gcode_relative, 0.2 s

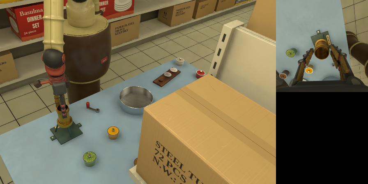R 340 -458 159, 0 0 -100, -86 51 0, 67. Base. Camera 1043 -973 977, -39 66 -64, 82 57 8

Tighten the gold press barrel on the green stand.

G91 G1 X0.4 Y-0.4 Z0.2 A0.1 B0.1 C23.4 S66.6
